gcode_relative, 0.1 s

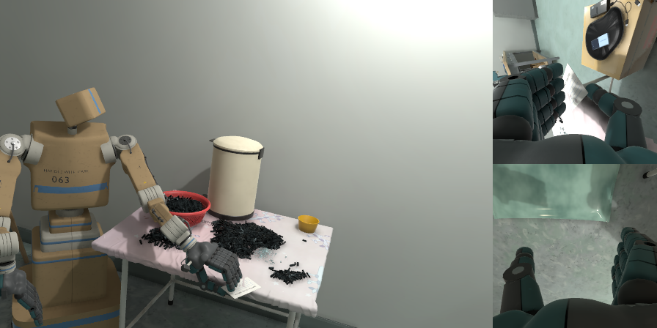R 660 -241 543, -1 0 -100, 0 100 0, 156, tips 0 -96 181, 43 93 184, 14 93 184, -14 93 184, -43 93 184. L 906 426 698, 56 58 -59, -41 -42 -81, 39, tips 0 34 180, 43 -31 183, 14 -31 183, -14 -31 183, -43 -31 183. Camera 1938 -163 1472, -83 48 -27, 47 87 13

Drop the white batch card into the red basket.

T2 G91 G1 X0.0 Y0.0 Z0.0 A0.0 B0.0 C0.0 S32.0
T2 M100 (thumb) 0.0 -1.3 0.0
T2 M100 (index) 0.0 2.2 0.0
T2 M100 (middle) 0.0 2.2 0.0
T2 M100 (ring) 0.0 2.2 0.0
T2 M100 (little) 0.0 2.2 0.0
